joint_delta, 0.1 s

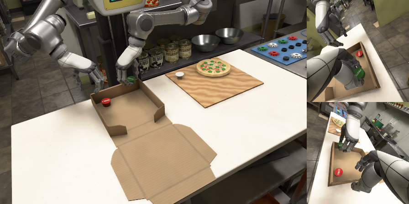R joints 17 52 -6 118 75 -81 -19, 558 -344 129, 0 0 -100, 58 82 0, 45, tips 14 20 134, 25 81 136, 7 82 136, -11 82 131. L joints 63 15 -68 99 58 -69 13, 528 -171 86, -3 14 -99, -20 97 14, 31, tips 15 -26 134, 25 -73 135, 6 -74 135, -11 -67 131. Torso joints 801. Base. Camera 1325 -444 579, -73 34 -60, 47 88 -8

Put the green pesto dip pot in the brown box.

R500500500500500500500501t500500500i500500500m500499500r500500500 L499499500498499501500485t501490498i499507499m500504499 B500500500
